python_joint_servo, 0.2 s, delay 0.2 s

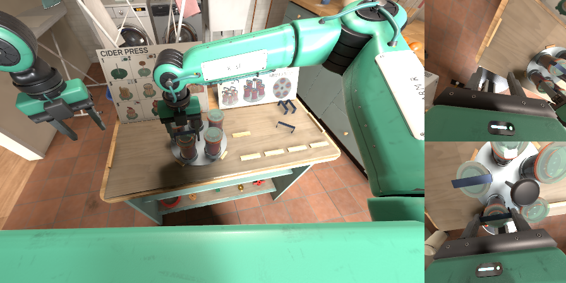R joints 105 8 -100 102 -77 79 -98, 465 84 147, 0 0 -100, 18 -98 0, 71. L joints 109 72 -89 130 107 -101 90, 408 322 229, 0 0 -100, 50 -86 0, 57. Torso joints 558. Camera 129 1 540, 60 -1 -80, -2 -100 0
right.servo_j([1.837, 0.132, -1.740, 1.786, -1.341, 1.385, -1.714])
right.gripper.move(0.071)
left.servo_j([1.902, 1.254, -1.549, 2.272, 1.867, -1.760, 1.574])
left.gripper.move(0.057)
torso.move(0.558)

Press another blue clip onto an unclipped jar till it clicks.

right.servo_j([1.852, 0.134, -1.755, 1.819, -1.334, 1.363, -1.688])
right.gripper.move(0.045)
left.servo_j([1.904, 1.253, -1.548, 2.270, 1.870, -1.762, 1.574])
torso.move(0.556)
